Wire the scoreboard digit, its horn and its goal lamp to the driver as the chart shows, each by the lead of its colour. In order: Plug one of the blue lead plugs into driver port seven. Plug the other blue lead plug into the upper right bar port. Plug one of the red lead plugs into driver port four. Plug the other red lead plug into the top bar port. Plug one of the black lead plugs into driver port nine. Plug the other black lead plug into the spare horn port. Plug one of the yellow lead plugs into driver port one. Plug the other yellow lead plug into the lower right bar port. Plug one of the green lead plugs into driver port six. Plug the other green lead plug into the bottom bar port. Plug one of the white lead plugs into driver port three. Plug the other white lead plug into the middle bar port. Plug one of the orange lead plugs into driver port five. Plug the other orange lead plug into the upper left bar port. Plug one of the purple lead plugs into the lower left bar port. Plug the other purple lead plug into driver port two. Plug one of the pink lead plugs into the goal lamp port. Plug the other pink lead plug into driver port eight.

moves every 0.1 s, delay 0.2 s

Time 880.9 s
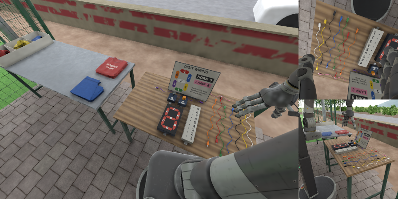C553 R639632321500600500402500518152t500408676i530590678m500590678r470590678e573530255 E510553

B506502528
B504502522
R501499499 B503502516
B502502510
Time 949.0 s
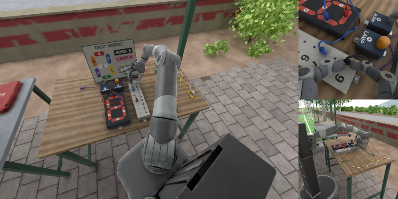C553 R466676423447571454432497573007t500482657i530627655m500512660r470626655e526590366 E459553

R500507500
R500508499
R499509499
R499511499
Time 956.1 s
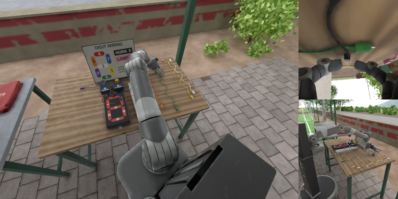C553 R532689477565571527473489596024t500475658i530625657m500523660r470625657e487603367 E459553

R500501500
hold
hold
hold
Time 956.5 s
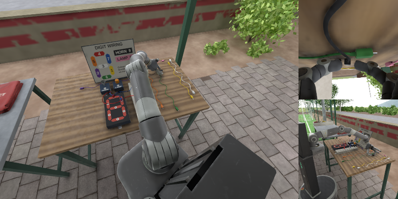C553 R532691477565571527473489596024t500475658i530625657m500523660r470625657e487604367 E459553

hold
Rt500503500m500495500
hold
Rt500503500m500495500
Rt500504500m500495500
Rm500495500
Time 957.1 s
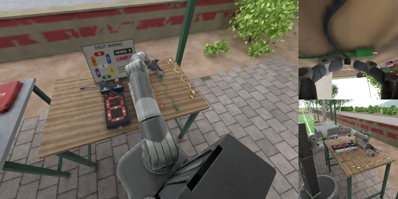C553 R532691477565571527473489596019t500477658i530625657m500519660r470625657e487604367 E459553

Rt500504500m500495500
Rt500504499m500494499
Rt500504497i500499501m500493496r500499501
Rt500512492i500495504m500479486r500494505
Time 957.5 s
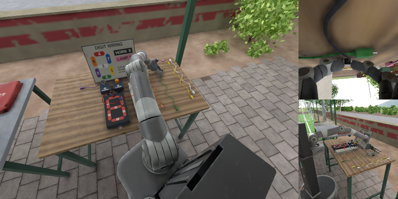C553 R532691477565571527473489596011t500480659i530625657m500515661r470625657e487604367 E459553

Rt500520485i500493506m500468474r500493506
Rt500522485i500493506m500466472r500493506
Rt500523485i500492506m500465472r500492506
Ri500492506r500492506
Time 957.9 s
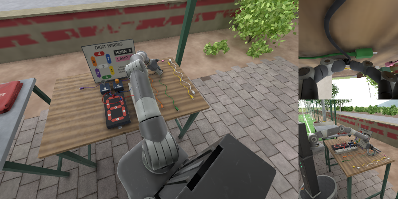C553 R532691477565571527473489596007t500482657i530620661m500513659r470619661e487604367 E459553

Ri500492506m500464472r500492506
Ri500492506r500492505
Rr500492505
Ri500513489r500516487
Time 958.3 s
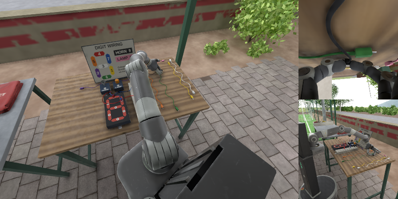C553 R532691477565571527473488595007t500483657i530616664m500513660r470611668e487603367 E459553

Ri500518483
Ri500519482r500518486
Ri500509491
Ri500498502
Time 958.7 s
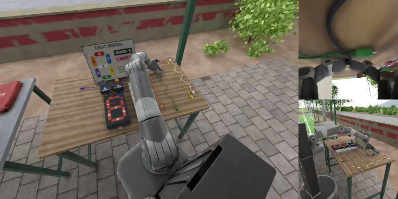C553 R532691477565571527473488595007t500483657i530627654m500513660r470622659e487604367 E459553

Ri500494507
Ri500494506
hold
hold
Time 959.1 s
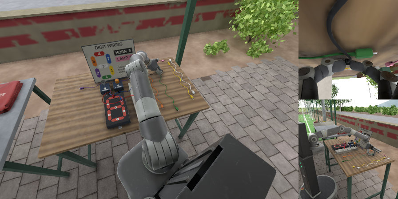C553 R532691477565571527473489596007t500483657i530629653m500513660r470627655e487604367 E459553

hold
R493487497
R485474495500501501500
R476462492499505504500
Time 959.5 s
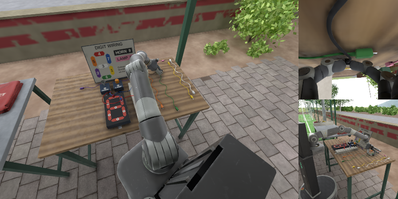C553 R532691477565571527473489596007t500483657i530623658m500513660r470627655e486602366 E460553

R472456490497510508500
R468452487497513511500
R464451483497515513500
R461453480498516514500
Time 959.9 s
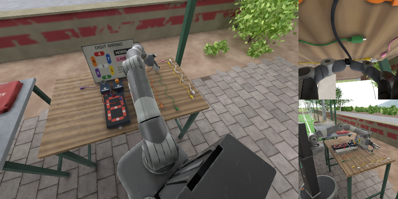C553 R521673473561577519483489598007t500483657i530623659m500513660r470627655e485594364 E459553

R460457477498518516500
R458461472499519517500
R457467469501520517500
R455472464503521517500
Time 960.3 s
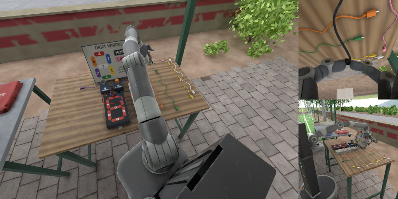C553 R503653464545589505510490599007t500483657i530623659m500513660r470627655e486588362 E460553

R455479461504521518500
R459486461505519517500e502446464
R463492463505518515500
R463496464506518514500
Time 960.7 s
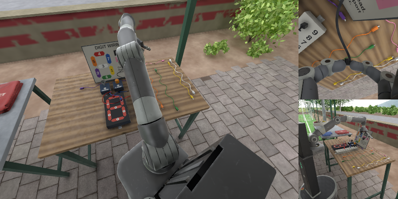C553 R483643448521598500543491590007t500483657i530623659m500513660r470627655e484565348 E459553

R463498463508518513500
R463499460510518513500
R461499458511519513500
R459500457512520512500
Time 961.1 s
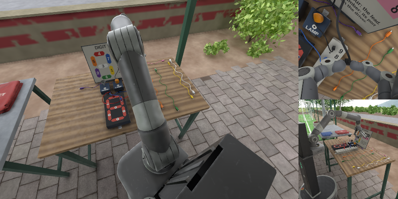C553 R465641432501600509567492574007t500483657i530623659m500513660r470627655e485546328 E460553

R461500459512519510500
R464500462511517509500
R468501467510515507500
R472502472509512505500
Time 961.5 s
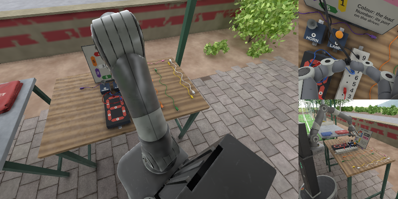C553 R447641414490595529587494549007t500483657i530623659m500513660r470627655e486535307 E460553

R474502476508510504500
R476502477508510503500
R475505479508510503500
R473509480508510502500
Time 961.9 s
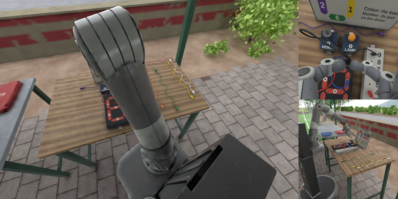C553 R435642402490589544595495532007t500483657i530623659m500513660r470627655e484532295 E459553

R472511482508510502500e474507482
R472512483508510502500e469510480
R473519490508510502500e457518480
R473528499509511502500e445529481
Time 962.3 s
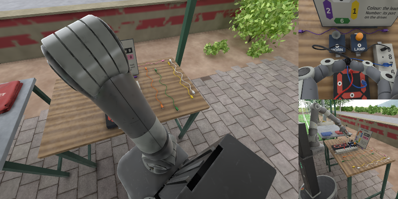C553 R423646393494583556598496517007t500483657i530623659m500513660r470627655e473535286 E460553

R476533507509511501500e441537484
R485533514508509500500e444542487
R493530519507507500500e452542490
R497524519505505501500e465535495
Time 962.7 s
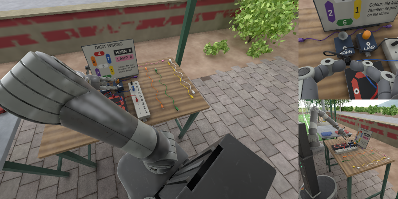C553 R412658394503575566600496500007t500483657i530623659m500513660r470627655e448550280 E460553

R499516514503503501500e478524499
R501507507e490511500
hold
hold
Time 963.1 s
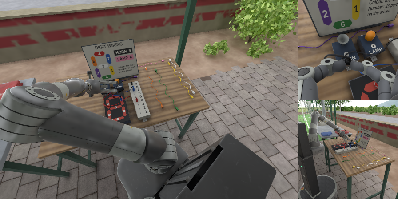C553 R411667401507571570600497493007t500483657i530623659m500513660r470627655e437561279 E459553

hold
hold
hold
hold
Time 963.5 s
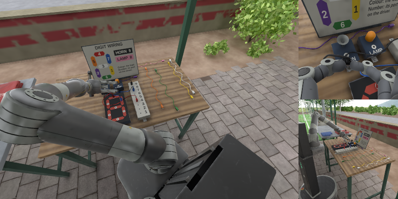C553 R411667401507571570600497493007t500483657i530623659m500513660r470627655e437561279 E459553

hold
R502503504498500500500
R504507509497500500500
R505511514495500500500e502501521
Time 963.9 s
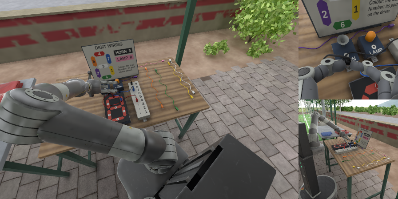C553 R411668402507571570600497493007t500483657i530623659m500513660r470627655e438561280 E459553

R504513513494500501500
R504513511496500501500
R503512508
R501511504
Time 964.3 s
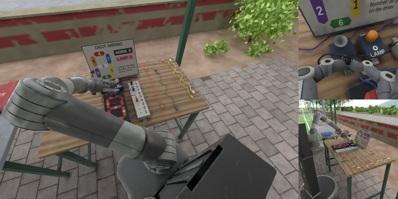C553 R413672407507576565600497493007t500483657i530623659m500513660r470627655e439562289 E460553

R501509502
hold
R499501501499500500500
R494501507e496507504
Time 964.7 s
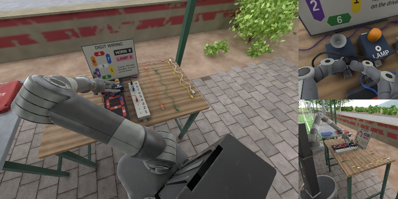C553 R413677409507576565600497493007t500483657i530623659m500513660r470627655e437564291 E459553

R490501513e493511507
R490501511e496508508
R495501508e498504506
Re499503503
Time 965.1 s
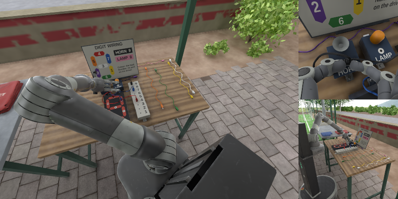C553 R411677412507577564600496493007t500483657i530623659m500513660r470627655e436566294 E460553

hold
R499501498
R501501495
R502501495
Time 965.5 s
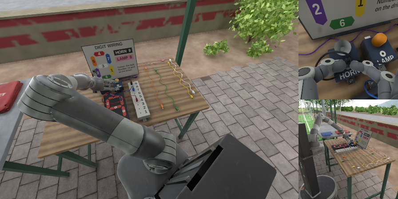C553 R410677413507577563600496493007t500483657i530623659m500513660r470627655e436566294 E459553

hold
R501502499
R501505499
R501507500
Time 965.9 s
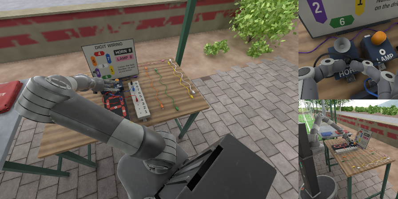C553 R411677412507577564600497493007t500483657i530623659m500513660r470627655e436566293 E459553

R501509500
R501511500
R501512501
R501511501
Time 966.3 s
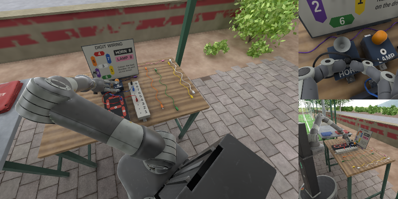C553 R411678412506576564600497493007t500483657i530623659m500513660r470627655e435567293 E459553

hold
hold
R501504500
R500498500
R501494500
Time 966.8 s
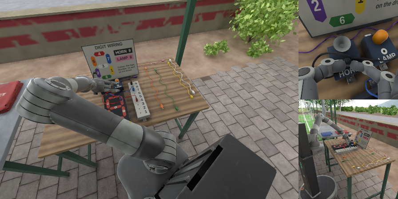C553 R411679412506576564600497494007t500483657i530623659m500513660r470627655e435567293 E459553

R501489499
R501483500e506489498
R501482498e508488497
R500486490e507489491
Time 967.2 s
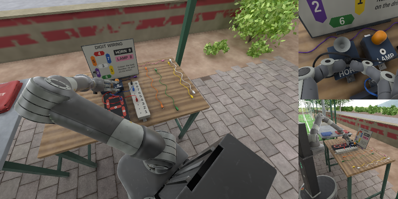C553 R411675411507577564600497493006t500483657i530623659m500513660r470627655e437564292 E460553

R499489482e505490483
R499489478e504490480
R499490479e505491481
R500494487e503495489
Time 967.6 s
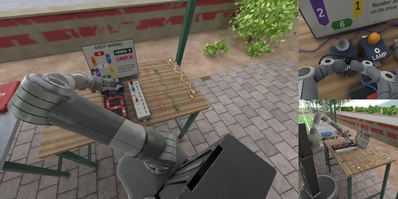C553 R411669406506577564600497494006t500483657i530623658m500513660r470627655e440560286 E459553

Re501499496
hold
hold
hold
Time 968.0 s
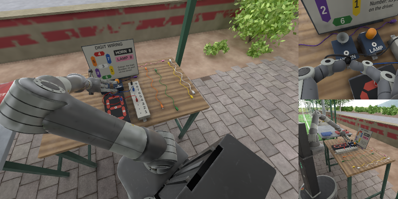C553 R411667401507577564600497493006t500483657i530623658m500513660r470627655e440558283 E459553

hold
hold
hold
hold
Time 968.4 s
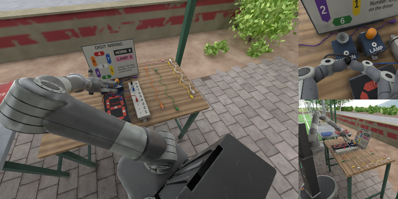C553 R411667401507577564600497493006t500483657i530623658m500513660r470627655e440558283 E459553

R500504505505500500500
R500508510510500499500
R499510511513500499500
R500510511515499499500
R500510511515499499500
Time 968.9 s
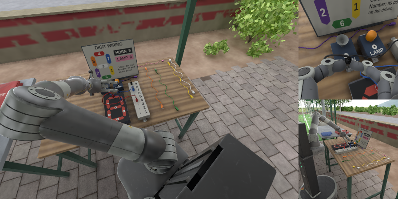C553 R411669404508570571600496493006t500483657i530623658m500513660r470627655e433568277 E459553

R500512510509500500500e478544482
R500513509504500500500
R501511507
R500509503
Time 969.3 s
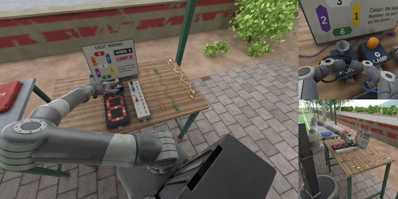C553 R411674409508558581600497493006t500483657i530623658m500513660r470627655e423586270 E460553

R500508500
R500508500
R500509501e497509500
R500512501e497510500
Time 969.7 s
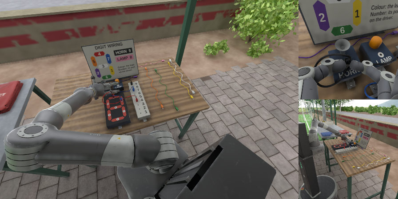C553 R411678411508557582600497493007t500483657i530623658m500513660r470627655e421589270 E460553

R500514502e496512502
R501514504
R501511504i500503497
Rr500503496
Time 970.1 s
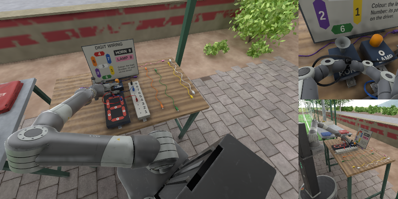C553 R410679411508557582600496493006t500483657i530623658m500513660r470627655e420592270 E459553

hold
R501505500r500504496
Rr500506494
Rr500506494
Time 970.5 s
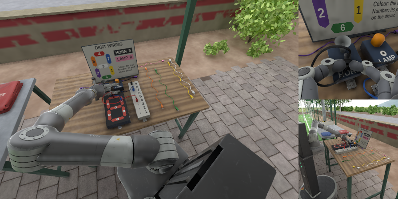C553 R411681411507557582600496494006t500483658i530623658m500512660r470626656e420593270 E459553

R501505499
R501506499
R502506499
R502506500
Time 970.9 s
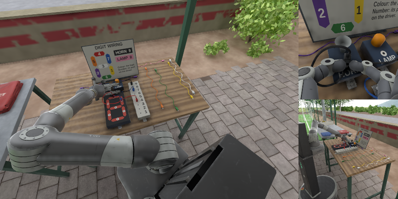C553 R410681411507557582600496494006t500483658i530623658m500512660r470627655e420593270 E459553

R502506501e498506500
R501506501
R500507500
hold
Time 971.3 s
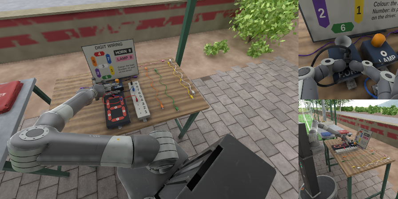C553 R411681412507557582600496494006t500483658i530623658m500512660r470627655e420593270 E459553

R501507499
hold
hold
R501503500
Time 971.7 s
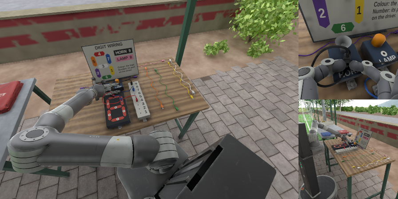C553 R410681411507556582600496494006t500483658i530623658m500512660r470628654e420594270 E459553

R501498500
R501491499
R501484497
R500481498r500496504
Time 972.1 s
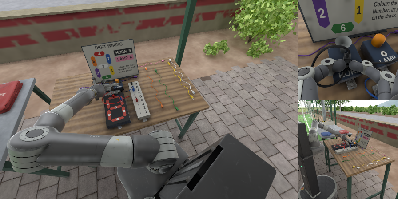C553 R411680411507557582600496494006t500482659i530623658m500511660r470629653e421592269 E459553

R500483498
R501486491
R500487482
R500488478
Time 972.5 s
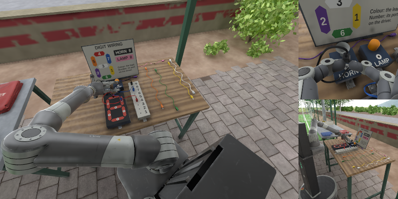C553 R411672410507557582600497493005t500482659i530623658m500511659r470627655e423586266 E459553

R500490479
R500495487
hold
R500500501
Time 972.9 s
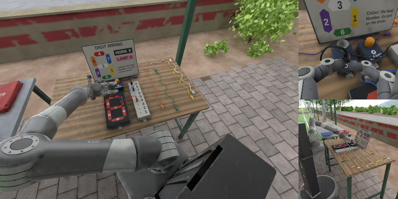C553 R411668401507557582600497494005t500482659i530623658m500510659r470626656e425584258 E459553

hold
hold
hold
hold
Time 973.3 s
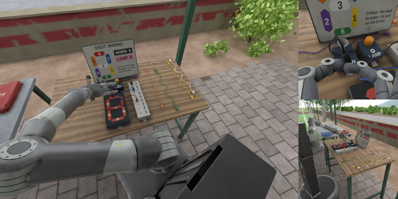C553 R411667401508557582600496493000t500482659i530623658m500501650r470626656e425584258 E459553

hold
hold
R499493499
R498485497
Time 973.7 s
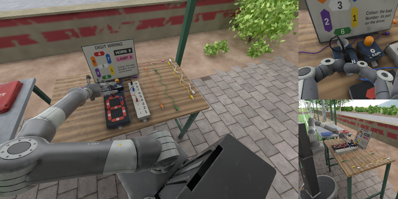C553 R411667401508557582600496493000t500482659i530623658m500501650r470626656e425584258 E459553

R493481492499501500500
R488480486497503500500
R482483481494507501500
R478487478490512502500e505490504
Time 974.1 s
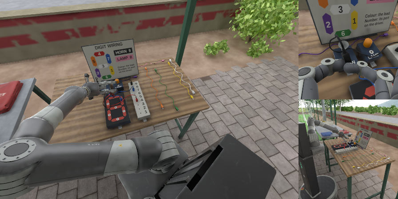C553 R408661398509558581600496492000t500482659i530623658m500501650r470626656e428580255 E459553

R476491476486516503500
R477495476485517504500
R477498476484518506500
R476501476483520507500
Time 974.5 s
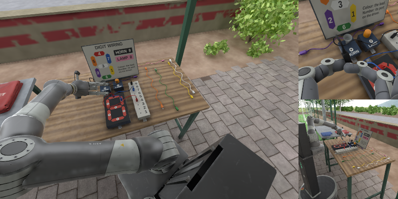C553 R399656387520571567596498473000t500482659i530623658m500501650r470626656e429576259 E459553

R477506477483520509500
R479513478483520510500
R482518480484520511500
R485523484486520512500
